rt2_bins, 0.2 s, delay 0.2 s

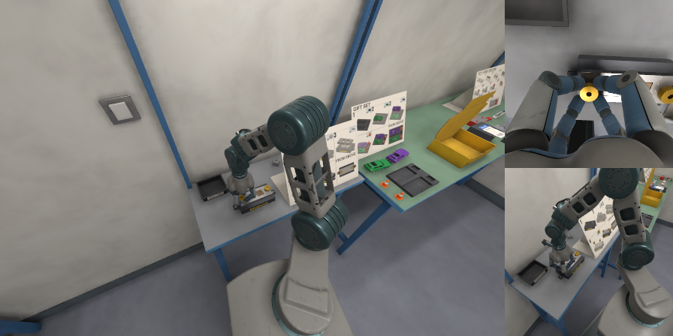R 476 85 66, 0 0 -100, -50 -86 0, 25, tips 0 -21 158, 22 0 158, 0 22 158, -22 0 158. Base. Camera 17 145 761, 66 -15 -74, -23 -97 0

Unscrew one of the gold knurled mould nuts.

0 128 127 128 128 128 220 244 128 132 126 123 128 125 128 122 125 134 128 125 128 128 128
